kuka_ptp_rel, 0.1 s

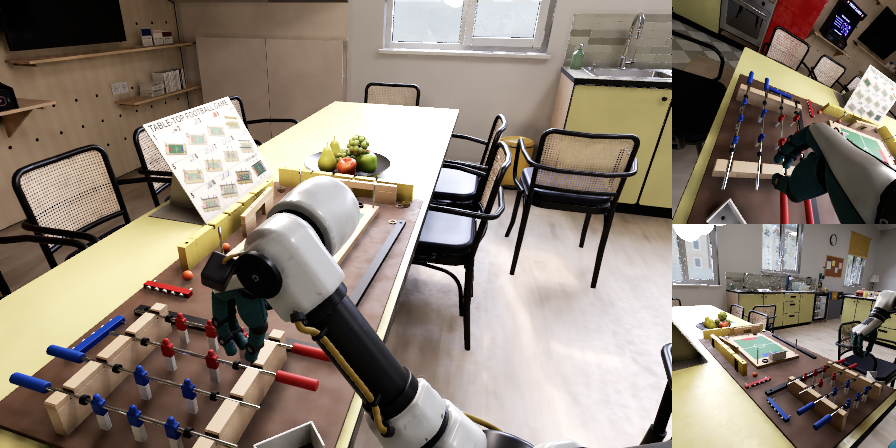R joints 34 11 113 8 -106 18, 536 -281 905, -1 10 -100, 97 -23 -3, 12, tips 15 33 125, 24 60 126, 6 60 125, -10 40 66, -21 39 59. Torso joints 266. Base. Camera 240 39 1286, 41 -80 -45, -89 -46 0

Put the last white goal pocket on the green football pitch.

GRIP(12.2)
SET_base({forward -4.7, left 11.1, turn_left 0.06})
